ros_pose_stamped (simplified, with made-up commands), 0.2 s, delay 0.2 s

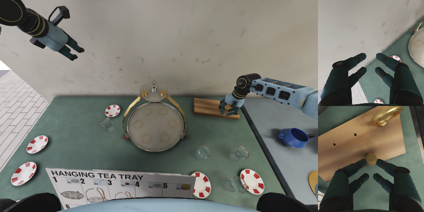R 530 -393 69, 0 0 -100, -50 -87 0, 17, tips 19 -15 131, 19 18 131, -19 12 129, -19 -12 129. L 579 326 409, 64 0 -77, -54 -71 -45, 21, tips 19 18 131, 19 -18 131, -19 -18 131, -19 18 131. Base. Head 0 52. Camera 129 0 635, 61 0 -79, 0 -100 0
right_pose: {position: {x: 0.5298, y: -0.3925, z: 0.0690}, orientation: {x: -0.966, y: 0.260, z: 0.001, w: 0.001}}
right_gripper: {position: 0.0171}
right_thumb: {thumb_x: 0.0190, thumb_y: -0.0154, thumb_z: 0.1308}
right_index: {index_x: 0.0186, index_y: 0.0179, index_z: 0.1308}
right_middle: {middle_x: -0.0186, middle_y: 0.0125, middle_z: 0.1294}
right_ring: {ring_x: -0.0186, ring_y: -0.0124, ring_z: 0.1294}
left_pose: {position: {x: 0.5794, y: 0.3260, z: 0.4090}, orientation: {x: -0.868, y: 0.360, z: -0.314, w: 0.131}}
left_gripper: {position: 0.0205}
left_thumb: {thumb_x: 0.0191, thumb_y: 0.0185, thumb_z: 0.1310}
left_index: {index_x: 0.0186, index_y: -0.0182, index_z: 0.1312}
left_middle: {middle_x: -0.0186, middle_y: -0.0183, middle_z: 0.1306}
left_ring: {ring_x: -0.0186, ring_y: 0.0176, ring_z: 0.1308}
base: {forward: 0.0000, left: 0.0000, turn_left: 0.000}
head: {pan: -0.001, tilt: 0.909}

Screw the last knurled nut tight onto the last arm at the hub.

right_pose: {position: {x: 0.5301, y: -0.3925, z: 0.1150}, orientation: {x: -0.966, y: 0.260, z: 0.002, w: 0.001}}
right_gripper: {position: 0.0016}
right_thumb: {thumb_x: 0.0190, thumb_y: -0.0114, thumb_z: 0.1298}
right_index: {index_x: 0.0186, index_y: 0.0109, index_z: 0.1288}
right_middle: {middle_x: -0.0186, middle_y: 0.0105, middle_z: 0.1294}
right_ring: {ring_x: -0.0186, ring_y: -0.0104, ring_z: 0.1294}
left_pose: {position: {x: 0.5792, y: 0.3261, z: 0.4091}, orientation: {x: -0.869, y: 0.360, z: -0.315, w: 0.131}}
left_gripper: {position: 0.0207}
left_thumb: {thumb_x: 0.0191, thumb_y: 0.0186, thumb_z: 0.1311}
left_index: {index_x: 0.0186, index_y: -0.0189, index_z: 0.1313}
left_middle: {middle_x: -0.0186, middle_y: -0.0189, middle_z: 0.1306}
left_ring: {ring_x: -0.0186, ring_y: 0.0176, ring_z: 0.1309}
